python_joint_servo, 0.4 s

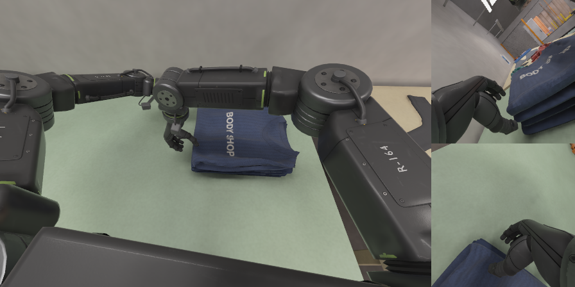R joints 93 -8 -99 78 95 -76 -6, 410 143 910, 2 -51 -86, -3 86 -52, 50, tips 13 8 105, 18 71 106, 3 71 105, -10 71 102, -23 73 92. L joints 91 44 -121 67 10 49 71, 607 175 907, 15 -52 -84, -25 80 -55, 51, tips 12 -8 105, 18 -71 105, 3 -71 105, -11 -71 102, -24 -73 92. Torso joints 684. Base. Head 9 54. Camera 127 13 1344, 57 9 -81, 15 -99 0
right.servo_j([1.618, -0.146, -1.724, 1.368, 1.650, -1.318, -0.101])
right.gripper.move(0.050)
right.move_thumb(0.013, 0.008, 0.105)
right.move_index(0.018, 0.071, 0.106)
right.move_middle(0.003, 0.071, 0.105)
right.move_ring(-0.010, 0.071, 0.102)
right.move_little(-0.023, 0.073, 0.092)
left.servo_j([1.586, 0.771, -2.111, 1.169, 0.177, 0.861, 1.237])
left.gripper.move(0.051)
left.move_thumb(0.012, -0.008, 0.105)
left.move_index(0.018, -0.071, 0.105)
left.move_middle(0.003, -0.071, 0.105)
left.move_ring(-0.011, -0.071, 0.102)
left.move_little(-0.024, -0.073, 0.092)
torso.move(0.684)
base.move(0.000, 0.000, 0.000)
head.move(0.150, 0.948)

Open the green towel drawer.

right.servo_j([1.674, -0.044, -1.658, 1.516, 1.668, -1.263, 0.019])
right.move_thumb(0.013, 0.007, 0.104)
right.move_index(0.018, 0.070, 0.106)
right.move_little(-0.023, 0.072, 0.092)
left.servo_j([1.792, 0.960, -2.229, 1.555, 0.169, 0.474, 1.334])
left.move_thumb(0.013, -0.007, 0.104)
left.move_index(0.017, -0.072, 0.105)
left.move_middle(0.004, -0.071, 0.105)
